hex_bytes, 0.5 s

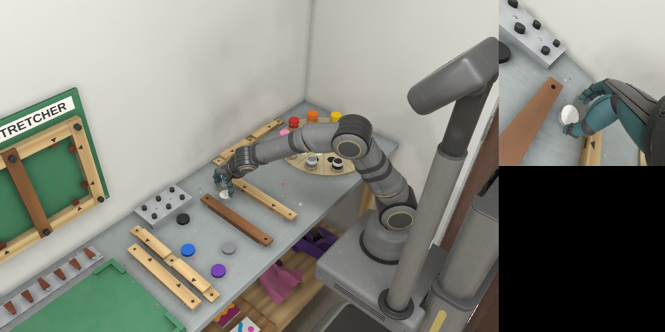R -89 991 1035, 0 100 0, -60 0 80, 53, tips 13 6 105, 17 72 105, 4 72 105. Base. Camera 1019, -1 65 76, 100 1 0

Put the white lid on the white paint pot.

7F27FB8FB80080080067D8008298007FE7C88018097D07FE800800800
